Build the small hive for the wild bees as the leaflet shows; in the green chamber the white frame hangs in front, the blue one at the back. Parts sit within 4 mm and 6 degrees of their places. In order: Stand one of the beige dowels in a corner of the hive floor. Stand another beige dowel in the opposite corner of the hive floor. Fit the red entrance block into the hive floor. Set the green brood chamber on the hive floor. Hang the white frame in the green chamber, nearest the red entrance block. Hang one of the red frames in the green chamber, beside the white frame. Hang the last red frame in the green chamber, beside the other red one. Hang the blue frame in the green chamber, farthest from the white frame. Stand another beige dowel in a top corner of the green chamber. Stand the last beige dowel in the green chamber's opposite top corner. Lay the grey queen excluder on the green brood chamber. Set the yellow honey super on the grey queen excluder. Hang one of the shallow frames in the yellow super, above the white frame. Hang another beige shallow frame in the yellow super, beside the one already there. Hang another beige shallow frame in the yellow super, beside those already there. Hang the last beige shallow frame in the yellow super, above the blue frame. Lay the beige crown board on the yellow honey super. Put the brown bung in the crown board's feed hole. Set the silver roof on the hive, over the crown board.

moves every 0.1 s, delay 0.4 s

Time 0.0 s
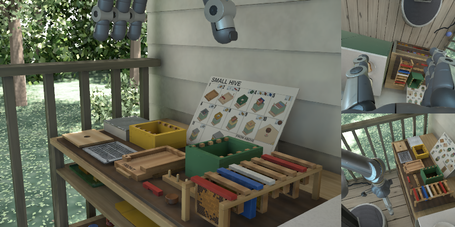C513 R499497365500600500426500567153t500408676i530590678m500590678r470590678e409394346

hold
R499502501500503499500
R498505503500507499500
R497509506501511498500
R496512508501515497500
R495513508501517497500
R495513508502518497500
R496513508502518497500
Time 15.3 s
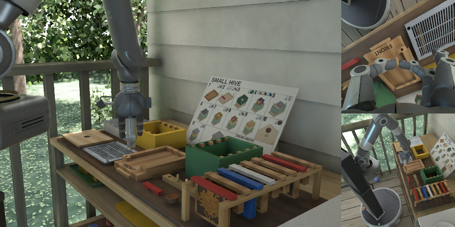C513 R468587521499600508488492599003t500484657i530595676m500510659r470604673e450432470

R500503500
hold
R500500500500501500500
hold
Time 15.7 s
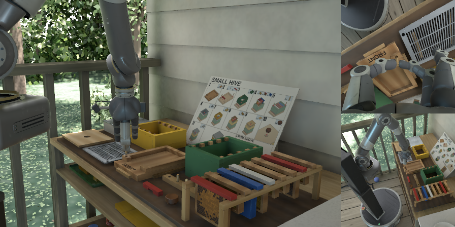C513 R464592524499600508488491599003t500484657i530595676m500510659r470604673e450434477

hold
hold
hold
hold
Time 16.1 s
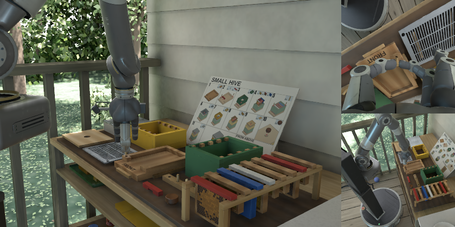C513 R464592524499600509489491599003t500484657i530595676m500510659r470604673e450435477

R501500499501499501500
R501501499502499501500
R501502499
R500502500
R500503500
R500504500
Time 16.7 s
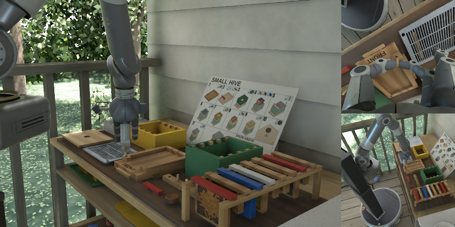C513 R464592524498600509488490599003t500484657i530595676m500510659r470604673e451435476

R500504500
R500503500
hold
hold
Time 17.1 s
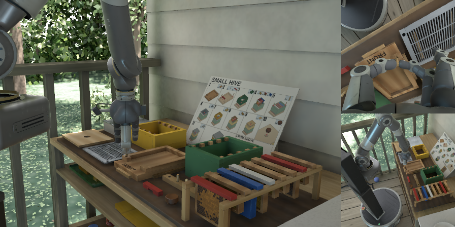C513 R465594524498599510488490599003t500484657i530595676m500510659r470604673e452436476

hold
R500504500t500503499m500496498r500502499
R500507500t500500499m500499500r500501500
R500505500t500498500m500501500
